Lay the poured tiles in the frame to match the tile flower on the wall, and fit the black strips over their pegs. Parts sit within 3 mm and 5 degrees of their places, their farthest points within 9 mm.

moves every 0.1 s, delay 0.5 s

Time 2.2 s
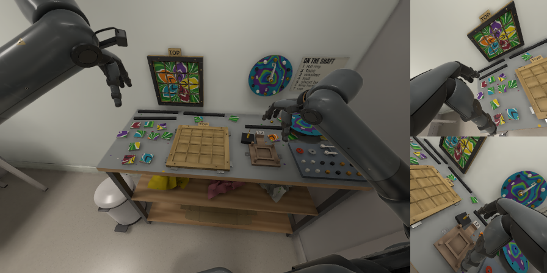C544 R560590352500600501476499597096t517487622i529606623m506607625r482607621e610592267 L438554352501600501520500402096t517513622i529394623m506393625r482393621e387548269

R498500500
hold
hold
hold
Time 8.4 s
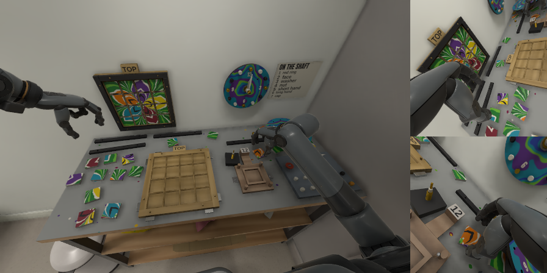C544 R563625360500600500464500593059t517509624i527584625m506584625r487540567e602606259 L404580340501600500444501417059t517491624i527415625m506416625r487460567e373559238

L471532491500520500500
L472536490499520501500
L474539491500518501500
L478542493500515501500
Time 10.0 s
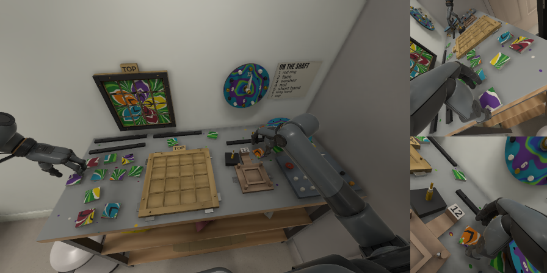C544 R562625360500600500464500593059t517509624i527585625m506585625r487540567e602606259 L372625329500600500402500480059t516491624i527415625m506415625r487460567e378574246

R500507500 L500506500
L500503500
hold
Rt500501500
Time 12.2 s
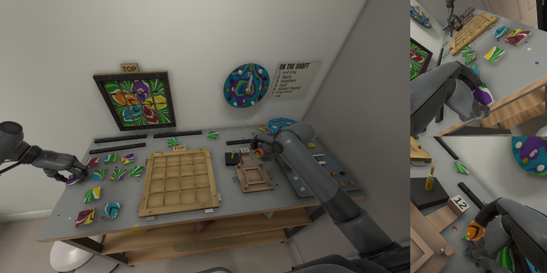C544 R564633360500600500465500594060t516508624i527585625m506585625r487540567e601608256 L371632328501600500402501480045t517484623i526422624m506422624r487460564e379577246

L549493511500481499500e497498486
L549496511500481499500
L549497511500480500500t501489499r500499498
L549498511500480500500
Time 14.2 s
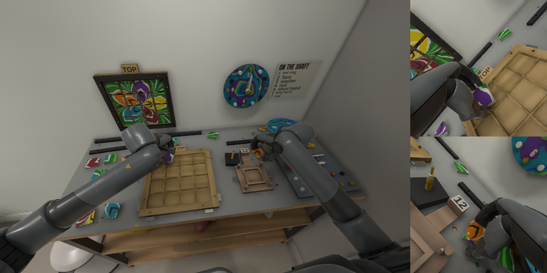C544 R564633360500600500465500593059t517509623i527585625m506585625r487540567e601608256 L466622349500600500495500400044t516484624i526423625m506423624r486457556e404598265

hold
hold
Rt500502500
Rt500502499
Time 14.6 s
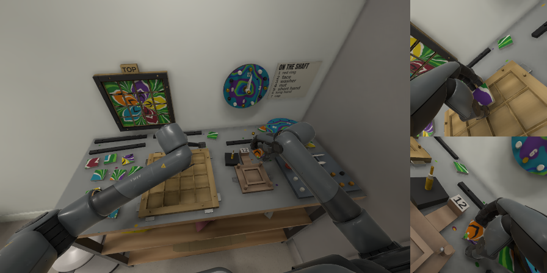C544 R564633360500600500465500593059t517509623i527585625m506585625r487540567e600608256 L478624352499600500511500401044t516484624i526423625m506423624r486457556e413599270

hold
L499501501
hold
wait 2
L502508501500499500500
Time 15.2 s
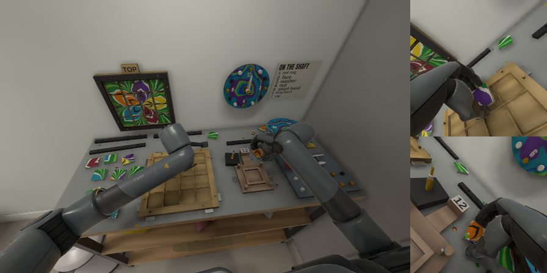C544 R564633360500600500465500594059t517509624i527585625m506585625r487540567e601608256 L478624352499600500512500401044t516484624i526423625m506423624r486457556e414599271

L504515501e501502499
Rt500503500 L504512500
L501506500
L500503500
hold
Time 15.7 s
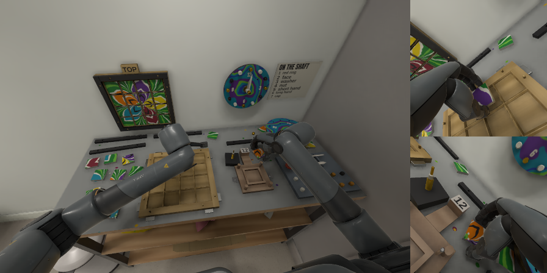C544 R564633360500600500465500593060t517509623i527585625m506585625r487540567e601608256 L478625352499600500512500401044t516484624i526423625m506423624r486457556e414600270

Rt501503501 L500502501
hold
Rt500505500i500497500m500497500 Lt502492499i500504499m500504499
R500503500i500495500m500495500 Lt501497500i500501500m500501500
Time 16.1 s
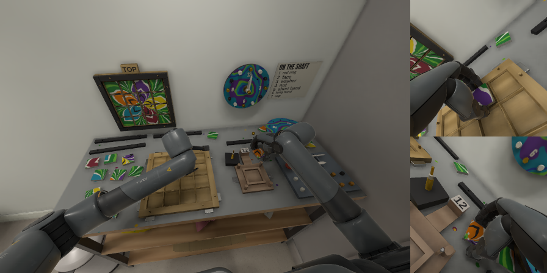C544 R564633360500600500465500593060t517509623i527585625m506585625r487540567e601608256 L479629352499600500512500401044t516484624i526423625m506423624r486457556e414600270

R500502500t500504500m500495500 Lt500501500i500499500m500499500
Rt500505500i500495500m500495500 Lt499501500i500498500m500498500
Rt500505500i500495500m500495500 Lt499501500i500497500m500498500
R500502501i500495500m500495500 Lt500502500i500496500m500497500
Rt500505500i500495500m500495500 L500500501t500506500i501493500m500494500r500501502
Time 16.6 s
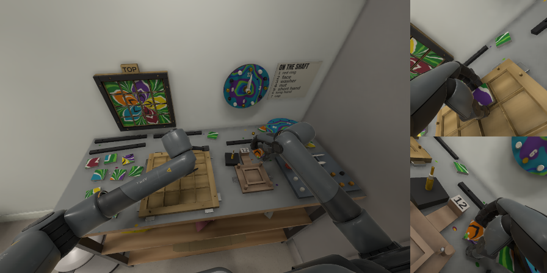C544 R564633360500600500465500593056t517510624i527582625m506583625r487540567e601608256 L479629352499600501512501401045t517484624i526423624m506423624r486457556e414600270

Rt500505500i499495500m500495500 L499495500i501491500m500495500r500501505
R500501501t500501500i500498500m500498500 L497489500499502500500t501504500r500501505
R500500500t500505500r500500499 L488487500499507500500i500498500r500501505
R500498500t501510499i500497499m500498499r500500497 L479489500500512500500i500501500r500501505
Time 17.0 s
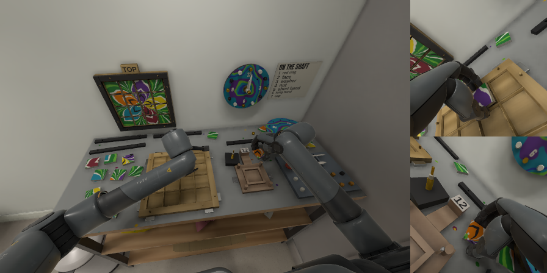C544 R564633360500600500465500593049t517511624i526577625m506577625r487540567e601608256 L479629352499600500512501401048t516486624i526422624m506421624r486457556e414600270

R500493500t501513499i500496499m500496499 L472492500500516499500r500501505
R498486498i500495499m500495498r500500497 L468494500500518499500
R492476490500497500500t500512499i499493499m500493498r500500497 L466496500500519499500r500501502
R485469480500493500500r500500497 L466497500500520500500
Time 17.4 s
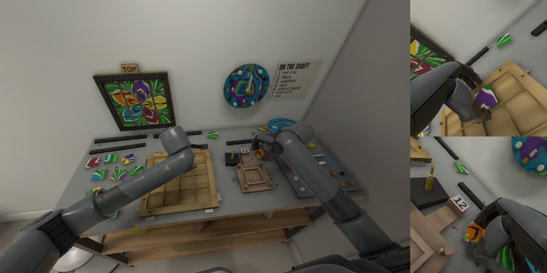C544 R563633360500600500465500593046t517511624i526574625m506574625r487540567e600608256 L477625351499600500508500400060t517491624i527414624m506416624r487458561e411599270

R476472471500489500500r500500497 L467498500499519500500
R468479465500486500500 L466499500499519500500
R463485464500484500500t501512499r500500497 L466500500500519499500
R459489465500482500500 L466501500500519499500
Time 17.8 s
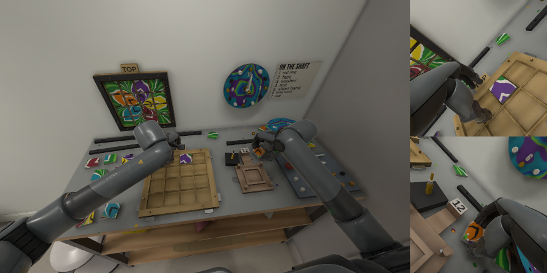C544 R562627358500600501463499593044t517513624i526574625m506574625r487540563e602607256 L463622352500600500481500402060t517492624i527415624m506416624r487459566e399594262

R456492468499481500500 L466501500499519500500
R453494472499481500500r500501499e495502513 L466501500499520500500
R453496476499481500500e492503519 L467501500499520500500
R452497479499480501500 L467502500500519500500
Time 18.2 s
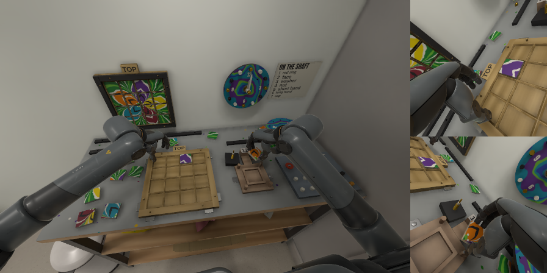C544 R549617345500600501445499584044t516513624i526574625m506574624r487540560e604605253 L449622352500600500454500411060t517492624i527415624m506416624r487460567e389588256

R452498483500480500500m500494499r500501499 L466502501500519500500
R451499487500481500500 L467503501500519500500
R451501492500481501500 L471503501500517500500
R450501496500481501500 L475504500499515500500
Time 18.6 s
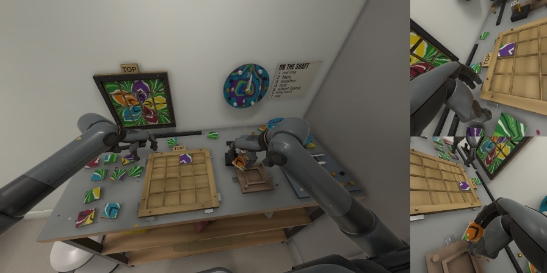C544 R531615334500600501427500568044t516513624i526574625m506574624r487541558e603605256 L436622352500600500433500426060t517492624i527415624m506416624r487460567e385583254

R449502500500480500500e466501538 L482505500500511500500
R449504504500480500500e462500536 L490505500500506500500
R448506509500481501500 L496504500500503500500
R449508513500482501500
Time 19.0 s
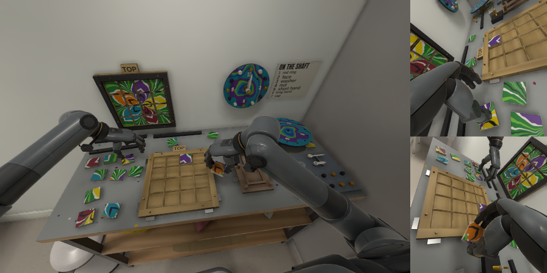C544 R510614327500600500410500544044t516513624i526574625m506574625r487542557e598605269 L421623352500600500415500448060t517492624i527415624m506416624r487460567e384580255

R454511517500483501500
R460513518500486501500
R473513513500491501500
R487512508501496501500
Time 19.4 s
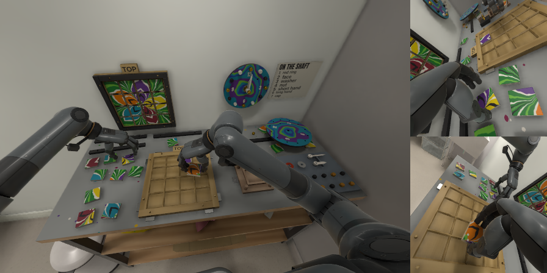C544 R488616328501600500401501515044t516513624i526574625m506574625r487542557e584605285 L415625352500600500408500460060t517492624i527415624m506416624r487460567e385579257

R496507504501499501500
hold
hold
R500500500500500500500
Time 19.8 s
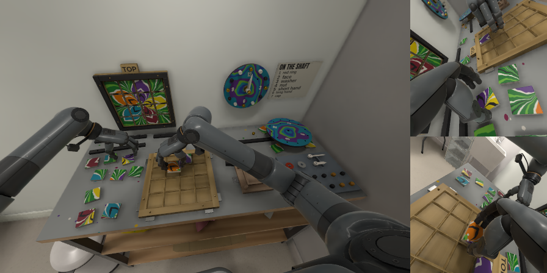C544 R469622335501600499400501490044t516513624i526574625m506574625r487542557e565601298 L415626352500600500408500461060t517492624i527415624m506416624r487460567e386579258

hold
Rt502512499r500501500
L500499499
hold
hold
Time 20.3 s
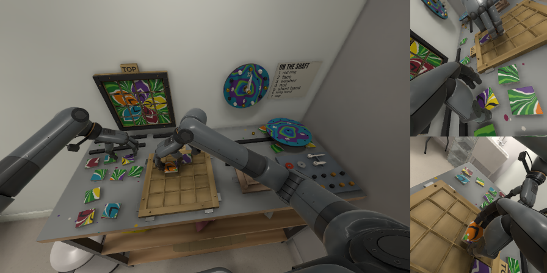C544 R467624336500600500401500489044t516513624i526574625m506574625r487542557e564601299 L415626352500600500408500461060t517492624i527415624m506416624r487460567e385579258

hold
R500504500 L500507500
R500508499500499500500 L500513500
R500511499 L500515500
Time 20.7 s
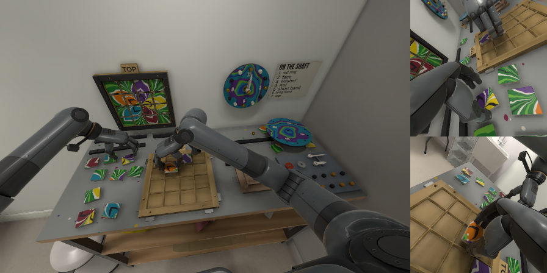C544 R467624336500600500401500489044t517513624i526574625m506574625r486543557e564601299 L415625352500600500408500461060t517492624i527415624m506416624r487460567e385579258

R500513500 L499513501
R500510500 L499510501
R500506500 L500507500
hold
hold
